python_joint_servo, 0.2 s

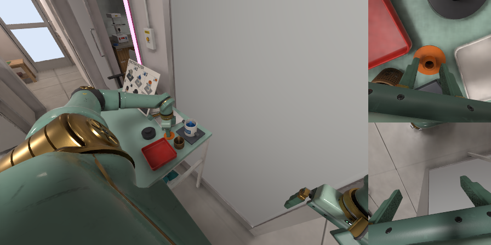R joints 93 34 -96 115 -126 101 -130, 396 -115 166, 0 0 -100, 0 100 0, 110. L joints 25 77 -42 96 -129 84 129, 368 500 31, 0 0 -100, 66 75 0, 39. Torso joints 387. Base. Head 49 43. Camera 104 62 579, 48 55 -68, 75 -66 0
right.servo_j([1.625, 0.599, -1.678, 2.016, -2.196, 1.771, -2.269])
right.gripper.move(0.110)
left.servo_j([0.443, 1.350, -0.741, 1.672, -2.252, 1.459, 2.260])
left.gripper.move(0.039)
torso.move(0.387)
base.move(0.000, 0.000, 0.000)
head.move(0.851, 0.752)

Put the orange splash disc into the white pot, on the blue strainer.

left.servo_j([0.431, 1.329, -0.747, 1.653, -2.262, 1.437, 2.265])
